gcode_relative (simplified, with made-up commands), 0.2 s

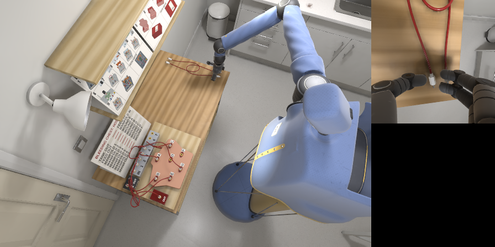R 562 -635 848, 2 -16 -99, -7 -99 16, 26, tips 0 -25 159, 15 23 160, -15 24 160. Base. Camera 389 439 2438, 14 -35 -93, -93 -37 0

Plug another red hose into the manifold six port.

G91 G1 X1.0 Y-1.7 Z-3.8 A0.1 B-0.4 C0.9 S25.8
